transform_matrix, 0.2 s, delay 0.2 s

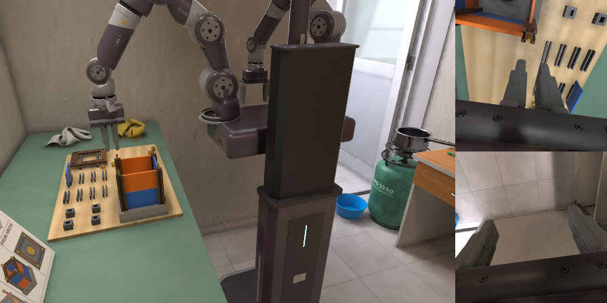R 344 -62 213, 0 0 -100, 0 100 0, 94. L 85 522 186, -1 -1 -100, -1 100 -1, 17. Base. Camera -858 496 563, 86 -31 -41, -34 -94 1
right matrix: -1.000 0.000 -0.001 0.344 0.000 1.000 -0.001 -0.062 0.001 -0.001 -1.000 0.213; gripper: 0.094
left matrix: -1.000 -0.006 -0.008 0.085 -0.006 1.000 -0.009 0.522 0.008 -0.009 -1.000 0.186; gripper: 0.017
base: 0.000 0.000 0.000

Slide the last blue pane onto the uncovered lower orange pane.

left matrix: -1.000 -0.006 -0.002 0.144 -0.006 1.000 -0.006 0.589 0.002 -0.006 -1.000 0.151; gripper: 0.020
